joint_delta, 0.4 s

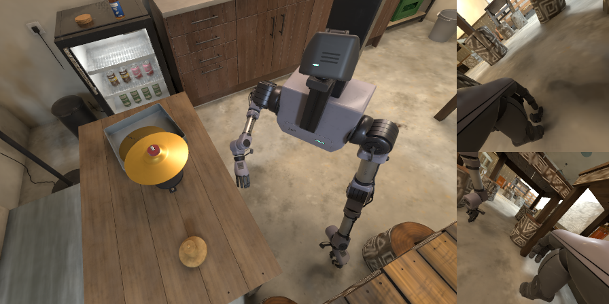R joints -50 26 128 65 -32 -61, 214 -216 326, 25 24 -94, 67 66 34, 48, tips 15 15 124, 23 78 125, 5 78 125, -14 79 122, -35 79 110. L joints -4 13 40 130 29 -69, 224 414 15, 1 1 -100, -42 -91 -1, 18, tips 15 -24 124, 22 -69 125, 5 -44 74, -11 -40 67, -27 -37 60. Torso joints 21. Base. Camera 714 108 1448, -45 -39 -81, -58 81 -7

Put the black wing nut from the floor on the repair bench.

R500499501499499501501t500500500i500500500r500500500l500500500 L501498497489502509493t500496500i500507500m500500500r500500500l500500500 B500500500
